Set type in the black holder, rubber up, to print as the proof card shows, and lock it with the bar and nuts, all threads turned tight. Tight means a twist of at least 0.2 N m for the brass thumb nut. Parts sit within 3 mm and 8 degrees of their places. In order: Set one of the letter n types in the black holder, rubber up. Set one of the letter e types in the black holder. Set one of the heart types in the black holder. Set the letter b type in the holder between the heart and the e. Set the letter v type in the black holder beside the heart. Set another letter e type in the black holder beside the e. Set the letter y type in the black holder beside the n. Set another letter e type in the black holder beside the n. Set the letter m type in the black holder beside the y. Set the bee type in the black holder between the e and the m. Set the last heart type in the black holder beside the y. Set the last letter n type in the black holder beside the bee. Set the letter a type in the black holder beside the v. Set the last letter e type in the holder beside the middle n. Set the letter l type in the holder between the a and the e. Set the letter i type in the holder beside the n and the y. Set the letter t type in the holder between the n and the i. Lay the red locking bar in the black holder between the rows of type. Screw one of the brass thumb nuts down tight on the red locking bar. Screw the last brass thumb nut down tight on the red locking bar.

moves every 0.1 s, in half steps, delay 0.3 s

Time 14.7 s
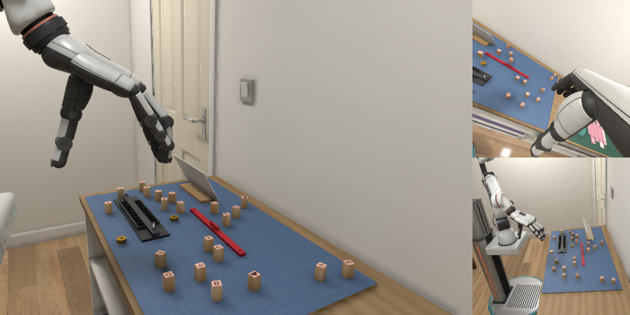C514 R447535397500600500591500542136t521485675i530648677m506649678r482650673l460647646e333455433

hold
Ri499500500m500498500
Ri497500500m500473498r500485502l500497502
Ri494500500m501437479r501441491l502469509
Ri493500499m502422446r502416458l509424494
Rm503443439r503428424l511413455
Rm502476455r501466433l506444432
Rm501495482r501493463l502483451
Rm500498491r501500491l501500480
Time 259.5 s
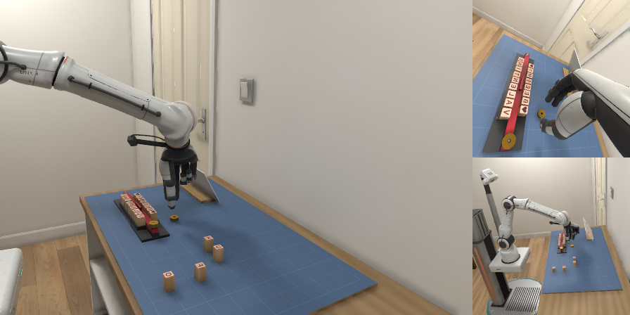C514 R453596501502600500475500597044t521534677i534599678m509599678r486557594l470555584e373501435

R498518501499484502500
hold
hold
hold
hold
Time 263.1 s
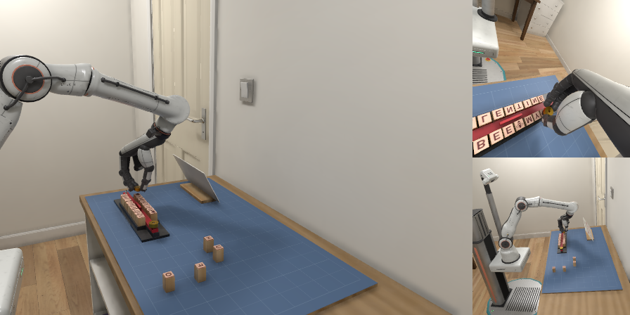C514 R417597532501600500405501531018t521545676i534584678m508585678r486561580l469559572e377509457

R491504505
hold
hold
R501508498
R501518498
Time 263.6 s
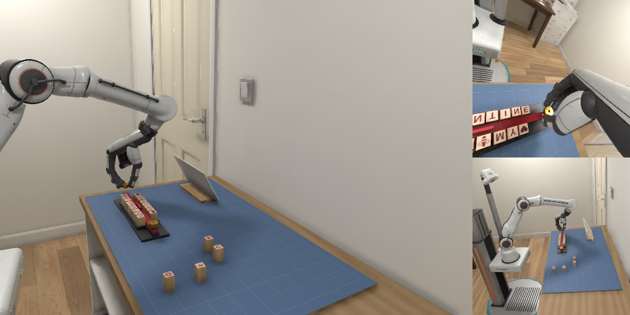C514 R405598540500600500401500515018t521545676i534584678m508585678r486561580l469559572e374510463

R501522498
R499516498
hold
R499500498
Rt499512497m500494498
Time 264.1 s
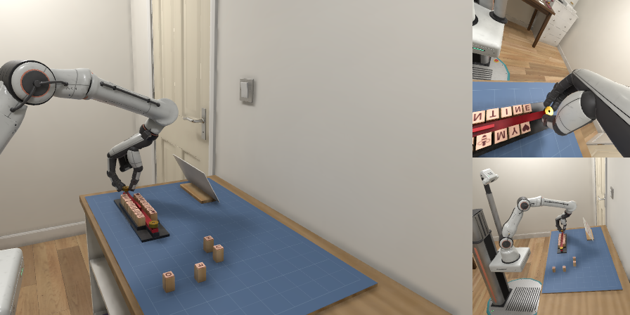C514 R406602540500600500401500516018t521545676i534584678m508585678r486561580l469559572e375511463

hold
R499500498500502500500t499513497i499494499
R501500498500514500500t500514496i499494498m500493497
R502500499500528500500
R501502498500550500500
R499500498502568499500
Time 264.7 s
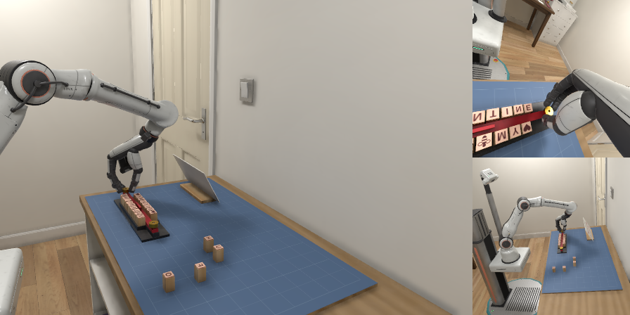C514 R406602540499600500402499518017t521546676i534584678m509585678r486561580l469559572e375511463

R499500496502582499500
R499500496501590498500
R499500496501590498500
R499500496503584497500
R499500496503578497500
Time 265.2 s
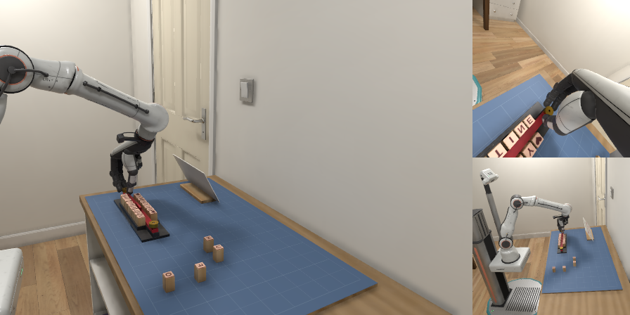C514 R406603540499600499428500570017t521546676i534584678m509585678r486561580l469559572e369504453

R497500497503572497500
R497500497501562498500
R499500496501554498500
R499500498501546498500
R498500499499540498500
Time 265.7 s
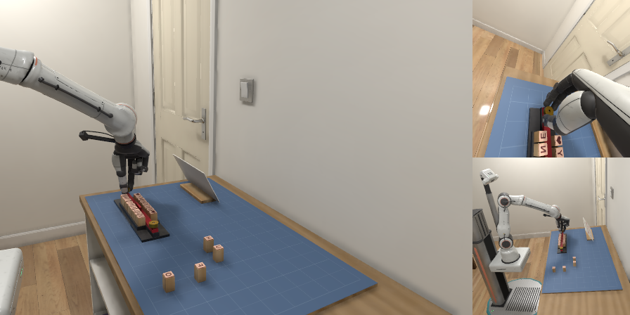C514 R405603540499600500496500600017t520546676i534584678m509585678r486561580l469559572e353495437

R499500496499536498500
R499500496499532498500
R499500498499530498500t503513496
R499502498499528498500
R499500498499528498500
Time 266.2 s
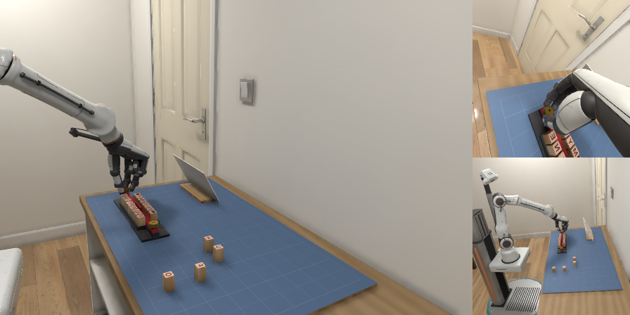C514 R405603540499600501536499593017t520547676i534584678m509586678r486561580l469559572e346494431

R498500499498528501500
R498500499498528501500
R498500499498530499500
R498500499499534498500
R499500498500538500500
